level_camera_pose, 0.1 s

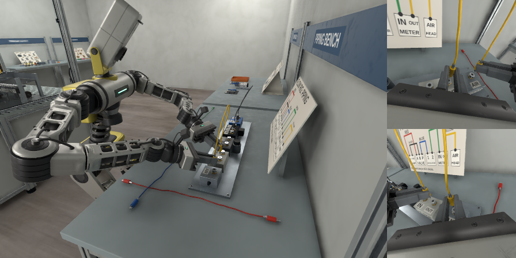R 60 388 593, 91 34 23, 25 0 -97, 12. L 91 388 681, 64 34 -69, -74 0 -68, 12. Base. Camera 497, -1 42 91, 100 2 0
R515597398591534523525500403012 L523597420564534431426500432012 B500500500

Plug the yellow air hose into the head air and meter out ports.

R515598398591534523525500403000 L523598420563535431426501432000
